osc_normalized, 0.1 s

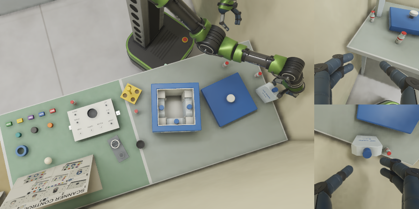R 786 -98 220, 2 17 -99, -99 15 0, 52, tips 0 -35 145, 12 34 146, -12 34 146. L 409 102 88, 77 -28 -58, -34 -94 0, 50, tips 0 34 145, 12 -34 147, -12 -33 147. Base. Camera 445 -667 1350, -8 12 -99, 80 60 1

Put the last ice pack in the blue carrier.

[0.000, 0.000, 0.000, 0.000, 0.000, 0.000, 0.17, 0.000, 0.000, 0.000, 0.000, 0.000, 0.000, 0.000, 0.000, 0.000, 0.000, 0.000, 0.000, 0.000, 0.000, 0.000, 0.20, 0.000, 0.000, 0.000, 0.000, 0.000, 0.000, 0.000, 0.000, 0.000, 0.000, 0.000, 0.000]
